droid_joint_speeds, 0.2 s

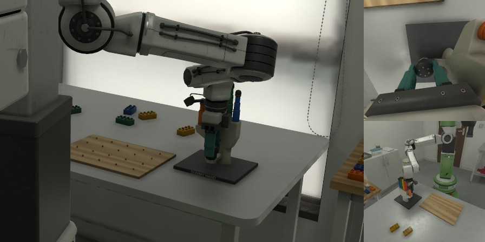R joints 77 82 -113 108 75 -71 138, 757 -250 72, 0 0 -100, 98 -21 0, 43. Torso joints 415. Base. Camera -856 -366 651, 95 12 -29, 15 -99 6

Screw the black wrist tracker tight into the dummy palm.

[0.02, -0.08, 0.06, 0.00, -0.05, -0.11, 0.67, 0.57, 0.001, 0.000, 0.000, 0.00]
